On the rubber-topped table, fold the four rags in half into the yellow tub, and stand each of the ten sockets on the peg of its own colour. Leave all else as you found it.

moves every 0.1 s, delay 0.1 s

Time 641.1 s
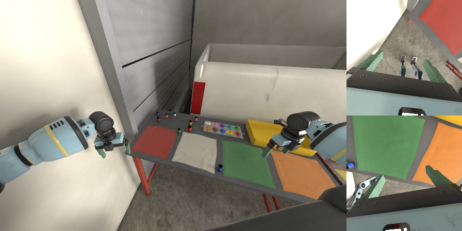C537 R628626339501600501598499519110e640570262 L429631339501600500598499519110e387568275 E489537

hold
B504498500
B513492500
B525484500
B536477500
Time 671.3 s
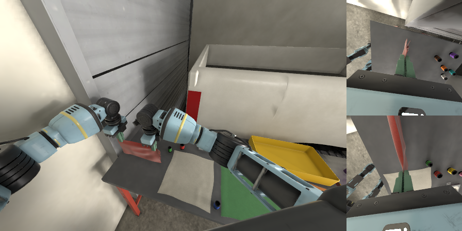C537 R477621343501600503527497596002e546581311 L430622357500600503528497596002e400566285 E489537

R503476500507500498500e508478509 L503475500507500498500
R504478501507500498500e507478508 L503478500507500498500
R504482500505500498500e506482507 L503483500506500498500
R503486500504500499500e504486505 L502486500504500498500
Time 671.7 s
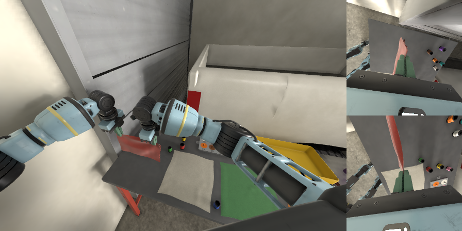C537 R478611344503599512527488595002e548573315 L432612357503599512528488595002e395563282 E489537

R502491500503500499500e503489503 L502491500503500499500
R501494500502500499500e502490502 L501493500
Re501495501
R500499501
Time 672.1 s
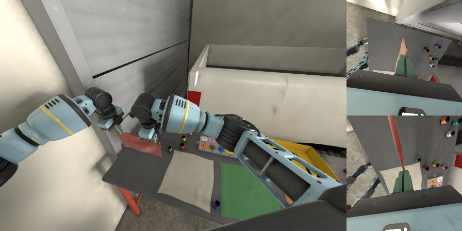C537 R479607343505598517527483595002e550568317 L433608357505599517527483595002e393562281 E489537

R500499501
hold
hold
hold
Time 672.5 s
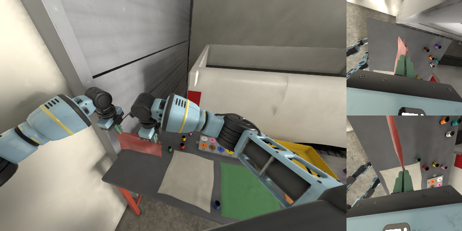C537 R479606344505598517527483595002e550567317 L432608357505599516527483595002e393562281 E489537

hold
hold
hold
hold
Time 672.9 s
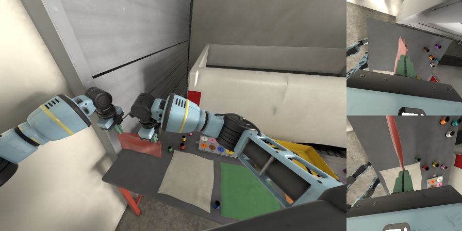C537 R479606344505598517527483595002e550567317 L432608357505599516527483595002e393562281 E489537

hold
hold
hold
hold
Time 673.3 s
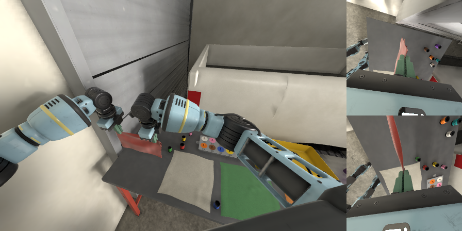C537 R479606344505598517527483595002e550567317 L432608357505599516527483595002e393562281 E489537

hold
hold
hold
hold
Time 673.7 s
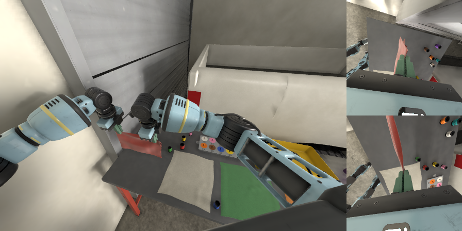C537 R479606344505598517527483595002e550567317 L433608357505599516527483595002e393562281 E489537

E498502
E482514
E453535
E419560
